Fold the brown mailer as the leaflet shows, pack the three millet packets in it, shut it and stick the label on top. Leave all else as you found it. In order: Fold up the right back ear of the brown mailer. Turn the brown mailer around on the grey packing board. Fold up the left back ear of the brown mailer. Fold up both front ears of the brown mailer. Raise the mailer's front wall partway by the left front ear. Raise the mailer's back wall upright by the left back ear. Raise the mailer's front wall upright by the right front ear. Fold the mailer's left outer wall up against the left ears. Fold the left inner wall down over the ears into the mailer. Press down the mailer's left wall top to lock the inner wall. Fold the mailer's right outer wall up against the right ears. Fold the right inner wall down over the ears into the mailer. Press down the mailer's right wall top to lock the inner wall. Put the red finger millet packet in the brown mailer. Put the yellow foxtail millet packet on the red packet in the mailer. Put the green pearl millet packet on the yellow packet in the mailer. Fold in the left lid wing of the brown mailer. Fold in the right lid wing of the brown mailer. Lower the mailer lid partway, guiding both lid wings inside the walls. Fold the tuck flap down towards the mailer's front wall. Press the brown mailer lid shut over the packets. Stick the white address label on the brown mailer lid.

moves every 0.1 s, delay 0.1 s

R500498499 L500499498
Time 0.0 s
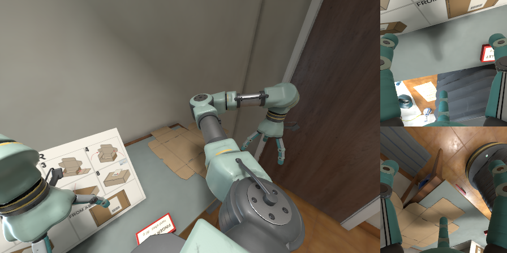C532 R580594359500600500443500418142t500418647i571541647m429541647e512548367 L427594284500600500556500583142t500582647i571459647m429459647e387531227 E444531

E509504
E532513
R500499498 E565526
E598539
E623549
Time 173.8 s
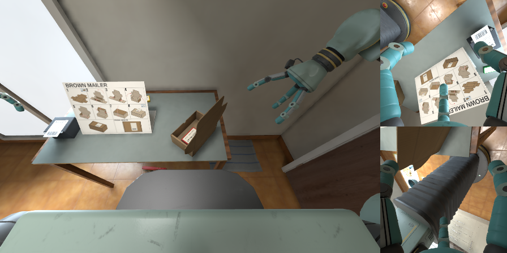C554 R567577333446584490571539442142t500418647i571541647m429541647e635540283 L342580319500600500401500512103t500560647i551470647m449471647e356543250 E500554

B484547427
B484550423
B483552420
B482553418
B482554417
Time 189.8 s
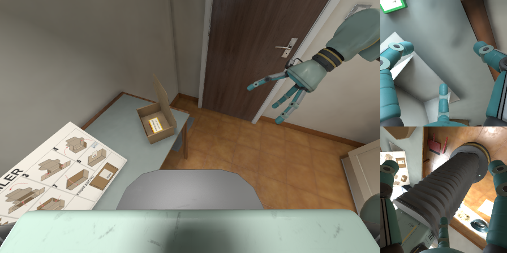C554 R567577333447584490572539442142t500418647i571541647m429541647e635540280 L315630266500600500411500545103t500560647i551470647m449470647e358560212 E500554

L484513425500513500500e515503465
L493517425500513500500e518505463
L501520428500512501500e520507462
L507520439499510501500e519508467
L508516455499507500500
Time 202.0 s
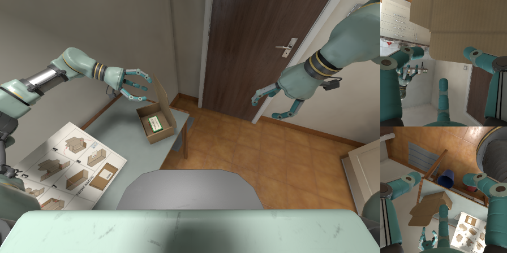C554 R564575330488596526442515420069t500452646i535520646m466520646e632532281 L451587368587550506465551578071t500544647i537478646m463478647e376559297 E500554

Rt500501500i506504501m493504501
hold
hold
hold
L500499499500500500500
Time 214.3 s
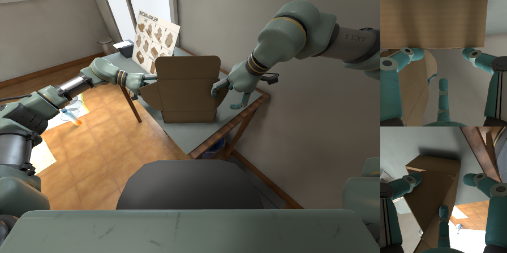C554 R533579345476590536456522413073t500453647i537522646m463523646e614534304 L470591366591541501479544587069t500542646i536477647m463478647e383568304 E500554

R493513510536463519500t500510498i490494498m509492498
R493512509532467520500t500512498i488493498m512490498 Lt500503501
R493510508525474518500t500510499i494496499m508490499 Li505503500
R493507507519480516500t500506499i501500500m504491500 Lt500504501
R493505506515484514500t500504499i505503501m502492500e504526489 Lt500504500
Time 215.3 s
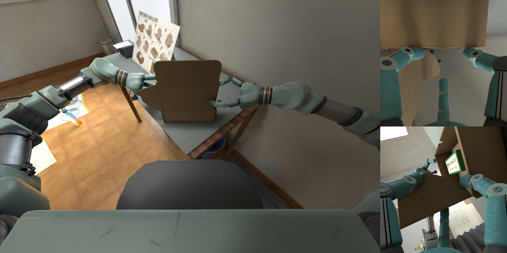C554 R527586352413532537497572431071t500454647i533519646m462524646e631568284 L470591366591541501479545587069t500543646i536478646m463478647e383568304 E500554

Rt500503500i498499499m508497499e490533498 Lt500504501
Rt500506499i495497498m512496498
Rt500507499i494496498m516495498 Lt500505501i507503500
Rm514496498
Rt500506499i498499500m513496498 Li508503500
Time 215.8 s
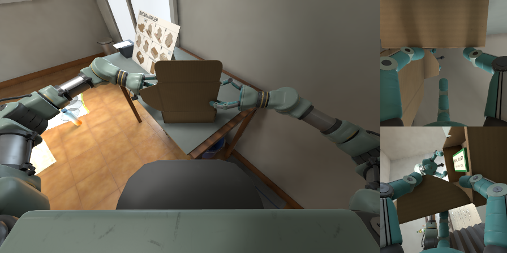C554 R526587353407519532494577436069t500454646i530517645m460524646e628581282 L471591366591541501479545587070t500543647i536478646m463478647e383568304 E500554

R498500500500501498500t500504500i502501501m510497499
R499497499497505494500t500502500i504503501m508497499
R500493497493509489500t500501500i505503501m506497500
R502491496490512486500 Li509502501
R503490495489514485500m507497500
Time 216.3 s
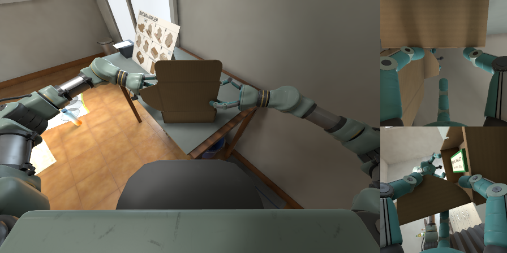C554 R526587353410525535495575434070t500454647i532518646m461525646e629575283 L470591366591541501479545587070t500543647i537478646m463478647e383568304 E500554

R504491495488515486500t500502500i499500500m507496500
R504492495488516486500t500503500m507494499 Lt500505501
R505492496488517487500m505494499 L499505498
R505491496488517487500i501500500m503494499 L490498498500501504500i510502500
R505491495486517488500t500502500m501494500 L477490498501501508500t500506500
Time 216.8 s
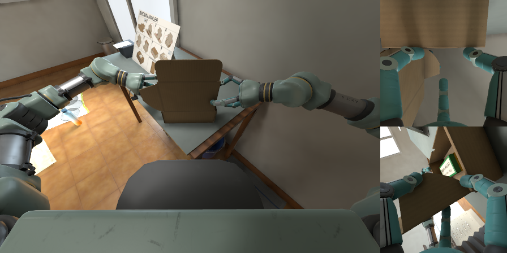C554 R528584351426550546494563422069t500454647i532519646m465526646e631560286 L471591366591541501479545587070t500543647i537478647m463478647e383567304 E500554

R506490492482520486500i502501501m500494500 L458480496504501519500t500505500
R508488488478523485500t500501500i502501501 L444471492508501530500t500501500i502500500
R523488491480519489500t500502499i501501500 L437467485511502539500t500496500i494498500
R539491497483512497500t500503499m502495499 L437469480513502545500i493498500
R547495513482504508500i499500499 L444472473513502548500i494499500
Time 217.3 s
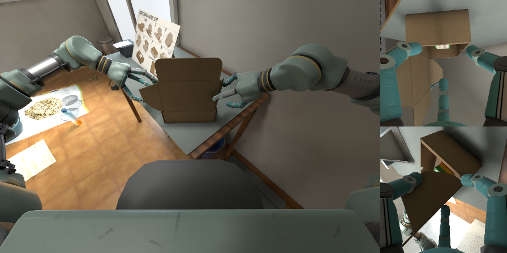C554 R533581347452574547480543412070t500454647i534520647m464524647e626549294 L453584363575566503469530590076t500547647i544480647m463478647e377552299 E500554

R544497531479501518500t500501500i503502500m498500500 L454476466513500549500
R529498542475500525500e497512505 L471481453510492542500t500499500
R511500545473500529500 L489486441507482532500
R492504538471499530500 L512491436504472519500
R478509530471499530500 L532496438503465508500e512479507
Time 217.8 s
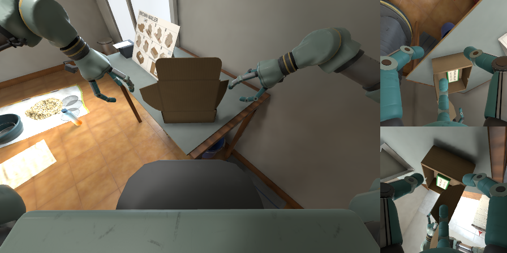C554 R547581359435573524472506404070t500456646i537522646m463522646e628552291 L434576348520596519456491589071t500544647i538478647m463478647e371531289 E500554

R464514519473500527500 L552501456502464501500e530481530
R453518510476500524500 L565505477502466499500
R453517503482500518500 L563507493501473498500
R461513499488500512500 L551506500500481498500
R476507497494501506500 L531503501500489498500
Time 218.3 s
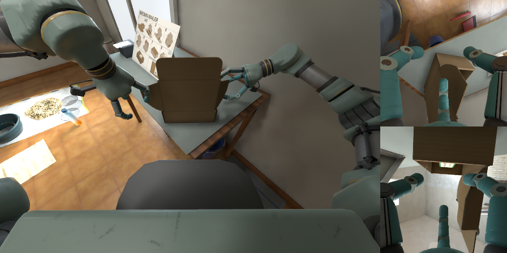C554 R532586367412547499480460411071t500456646i537522646m463522646e615565304 L454576332501596528420484558071t500544647i538478647m463478647e384523301 E500554

L514501499
hold
R497498498
hold
L500499500500500500500
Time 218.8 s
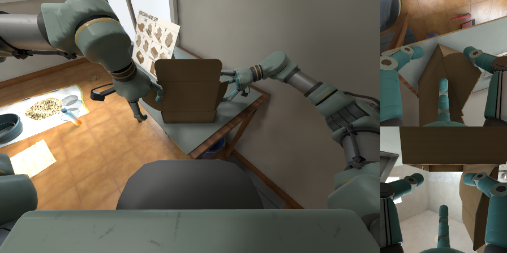C554 R526588366409542497481454413071t500456646i538521646m463522646e613568306 L462577332500596528414486550071t500544647i538478647m463478647e392522307 E500554

hold
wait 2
R499498498
hold
hold
R501505497500501501500 L503498507
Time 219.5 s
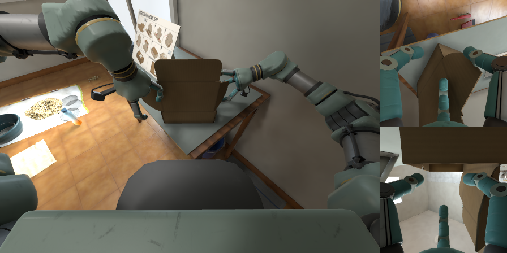C554 R526588366409542497481454413071t500456646i538521646m463522646e613568306 L462577333500596528414486550071t500544647i538478647m463478647e392522307 E500554

R502510495500502501500 L506497513
R502514495500502500500 L509497514
R501511496 L508498510500501499500
R500507498 L505499507500507499500m499500500
L501499506500514499500
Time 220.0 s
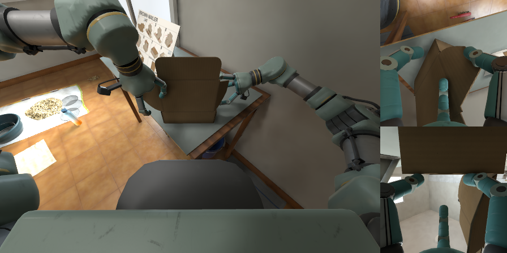C554 R526591365409541499480454413070t500457646i537522646m463522646e614570304 L464577337501596528415486550071t500544647i538478647m463478647e395522309 E500554

L498500508501523498500
Rt500499501i501499501 L497501510503531497500t500497499
L497503513509538497500t500496499
Rt500498501i502499501 L499505515517543496500t500496499i496502499m504502499
L502509515527545492500t500492499i491505498m508505498
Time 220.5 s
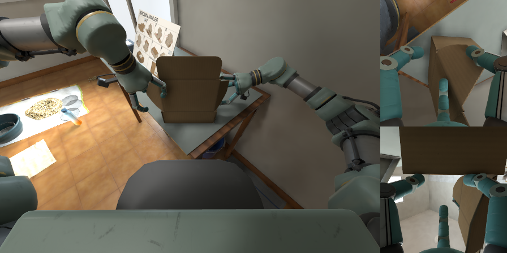C554 R527591366409541500480455413070t500458646i537523647m463522646e614570304 L464578342515594530440485578073t500548647i538478647m463478647e389526306 E500554

Ri502498500 L505512514534545488500t500488498i488507497m512508497e456547467
Rt500497501 L506514512537541484500t500489498i492505498m508507498e455553460
Ri503498500 L508513510536538481500t500491499i498501500m502507500
L508512509533533480500t500495499i504497501m497506501
Rt500497500 L508510508526526482500t500496500i506496502m495507502
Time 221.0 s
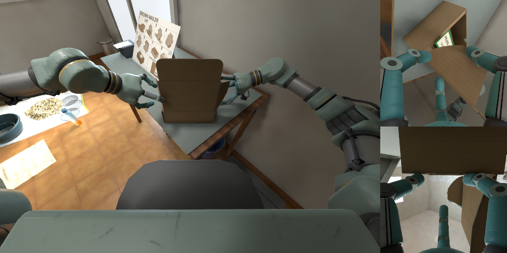C554 R527592366409542500479455413070t500457647i537522647m463522646e615571304 L466582348552571547483454587061t500547647i527485644m472474644e372545293 E500554

L507507507519519485500t500497500i506496502m495506502
R500504499499500500500 L507504505515515487500i505497501m497506501e496527490
Ri504499500 L507504505513514488500e499530494
R500504498 L506504505512514488500e503536497
L506505506512513487500t500495500i498501500m503505500e506543498
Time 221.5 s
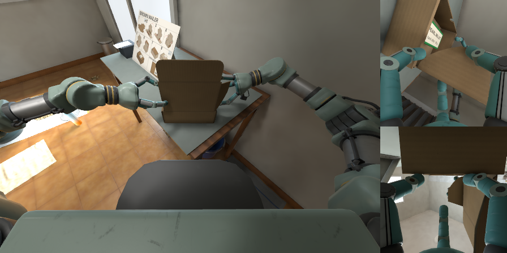C554 R527592366409542500480455413070t500457646i537522646m463522646e614571304 L470585351581540542496432573071t500547647i535480646m464476646e366559284 E500554

Rt500496500 L506507505511513486500t500494499i495503499m506506499e510551498
L506508504510511486500m508506499e512552497
L505507503507507490500t500496499i498501499m507504499e511539498
Rt500496501i505499501 L504506501t500497499i501499500m507502500
hold
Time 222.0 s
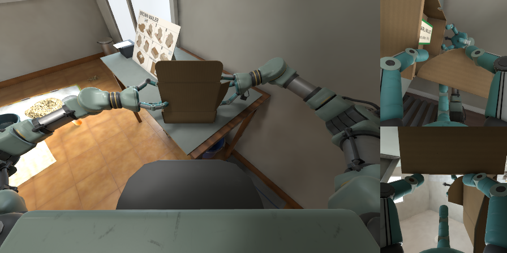C554 R527592366409541500480455413070t500457646i537521646m463522646e615571304 L472588352593520531494424565070t500547647i531482645m461477646e369577282 E500554

Lt500495500i500501500m510502500
Ri506499501 L502502499500500500500t500491499i497502499m515504498
Lt500490499i496503499m516504498
Ri506500500 Lt500491499i497502499m515503498
Lt500492499i499500500m513503499
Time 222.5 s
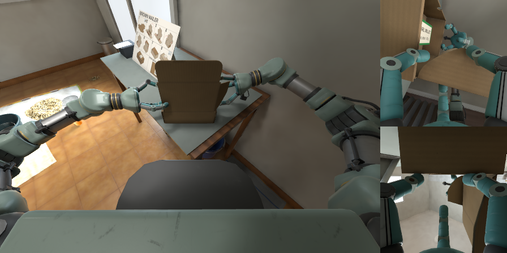C554 R527592366409541500480455413070t500457647i537521647m463522646e614571304 L471588352593519531494424564068t500548647i528484645m462476646e370579282 E500554

R505496500500500499500 Lt500493499i501499501m512503499
R512485500501500497500i507500500 Lt500494499i503498501m510503499
R528476500506500492500
R545470499513501486500t500501500i500501500 L502501499m510503499
R552473492520501479500t500503499i496501500 Li501500500m511503499
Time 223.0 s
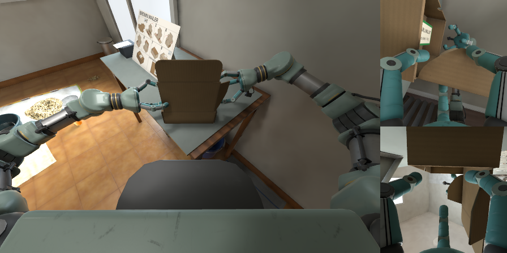C554 R532587366411546502477459412076t500453647i543521646m463522646e616567303 L471588352593519531494424565069t500548646i530483645m461476646e370579281 E500554

R548477483526501473500 Lt500493500i500501500m512503499
R533484471530500469500i497500500
R517490461532500467500 Li499500500
R495495454530500468500 Li500499500
R475498451528500471500
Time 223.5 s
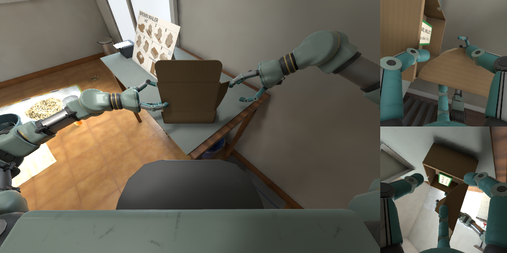C554 R548581357437573527469509405072t500456646i539522647m463522646e629552290 L471588352593519531494424565069t500548647i530483645m461476646e369579282 E500554

R464498459522500478500 Lt500495499i502499500m510503499
R464497471515500486500 Lm509503499
R469499489
R474502505 Lt500493499i499501500m511503499
R480506513507492505500 Lt500492499i498501500m513503499
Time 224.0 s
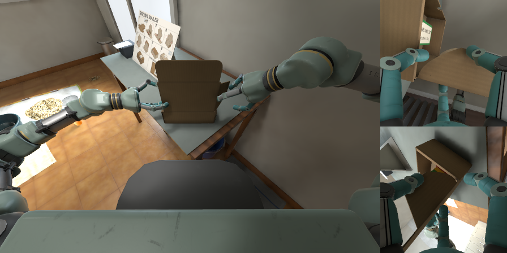C554 R536580345457577547475540412072t500455646i539522647m463522646e627545293 L472588353593519531494424564070t500548647i530483645m461476646e370579282 E500554

R485510513517480512500t500502500
R491513511526472518500 Li499500500
R495511509525474518500t500504500m499496501 Lt500493499i500499500m512503499
R497508507521479517500t500505500m500495501 Lt500494499i501499500
R496506506516483515500t500506500e508527483 Li502499500m510503499
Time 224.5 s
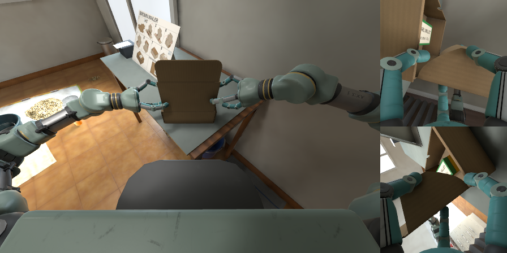C554 R529584350431555547491559419075t500454647i538522647m461524647e630557289 L471588353593519531494424565068t500548647i529483645m462476646e369579282 E500554

R495505505514485514500m502496500 Lt500495500i502499501m509503500
R495505505513486514500t500506500m503496500 Li502499501
R495506505512487514500t500507499e495537495
R496508505511487514500m504496500e489550496 Lm509504499
R497508504508490512500t500507499m506496500e487549496 Lm507504499
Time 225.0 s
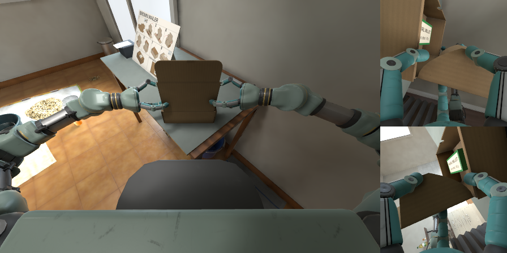C554 R527586352412530538495572430075t500455647i538522647m458522647e631568283 L471588352593519531494424564069t500547647i530483646m462475646e369579282 E500554

R498508502 Lt500497499i503498500
R499506500m509497499 Li504497501m506503500
Rt500508498m511497499 Lt500498500m506503500
R499504499501500500500m512497499 Li503497501
Rt500509498m513498499 Lt500497500i502498500m507503499
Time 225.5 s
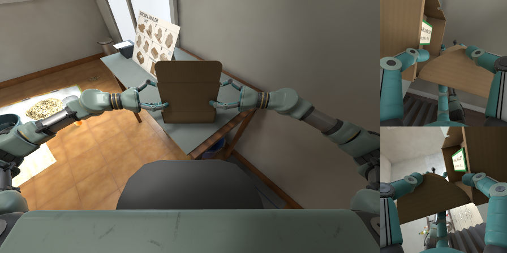C554 R526588352408520533493575434074t500455647i536520646m456521647e628580282 L471588353593519531494424564069t500547647i530483646m461476646e370579282 E500554

Rm514498498
Rt500510498i503503501m516498498
Rm517498497 Lm508503500
Rt500511498i504504501m517498497 Li501498501
Rm518497497
Ri505504502 Li501498500
Rm518496498
Rt500512498m518495497
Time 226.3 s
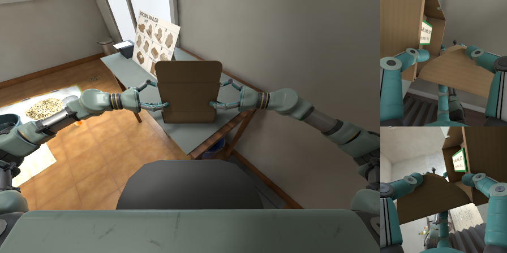C554 R526588353408520533492575434073t500455646i536520646m459524646e629581282 L471588353593519531494423564069t500547647i530483645m461476646e370579282 E500554

R498503499i506505501m518494497
Rm519494497
Rt500513498m519493497 Li500498500m509503499
Ri507506501
R505501500m520492497
R518497501t500513498i507506501m520491497
R537494501t500513498i507506501
R558493500m520488496 Lt500496499m510503499
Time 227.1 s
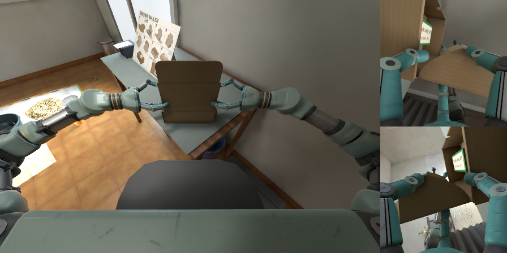C554 R529587353408520533493575434076t500457647i540524648m461527647e629580281 L472588353593519531494424564069t500547647i529482645m461476646e370580282 E500554

R566492499i498498499m520487495
R557493497t500498500i495496499m498498500 Li501499501
R539495497t500491502m486504503 Lt500495500
R520496498t500490501m484506503 Li500499500
Rt500493501
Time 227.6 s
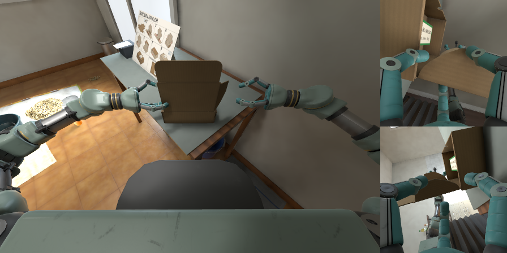C554 R551585352408520533493575434063t500461646i538523647m470519646e635577270 L471588353593519531494424564069t500547646i530482645m461476646e369579282 E500554

Lt500496500i500499500
Lm509503499
L500499499
hold
hold
hold
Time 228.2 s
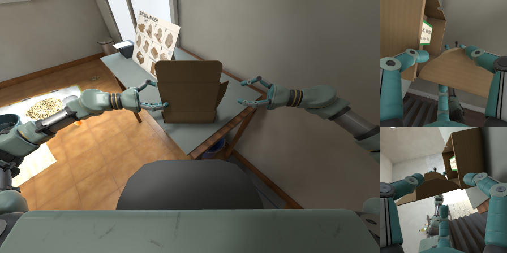C554 R552585352408520533493575434071t500457647i538522647m463522646e636576269 L471588352593519531494424565069t500547647i529482645m461476646e369579282 E500554

hold
Li501499500
Li502498501m508504500
Lt500497500
hold
Lm507504499
Lt500498499i503498500
Lm506504499
hold
R498497497496503498500 Li502499501m507503500
R494495493490510494500 Lt500496500i500500501m510504499
R490493490485515491500
R489493488483517490500
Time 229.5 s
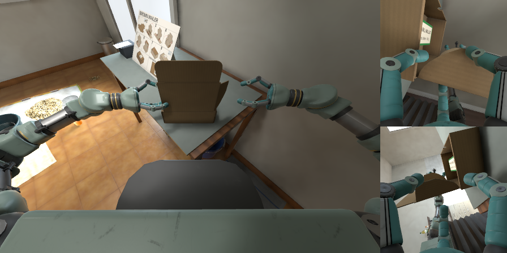C554 R551584352409524535492572431071t500457647i538522647m463522646e637574268 L471588352593519531494424564069t500547646i530482645m461476647e369579282 E500554

R490492489484517491500
R490492489484517491500 Lt500497500i501499500m508504499
R489492489483518491500 Lt500498500i502498500m507504499
R487492488480521489500 Li503498500m506503499
R486491488478523488500
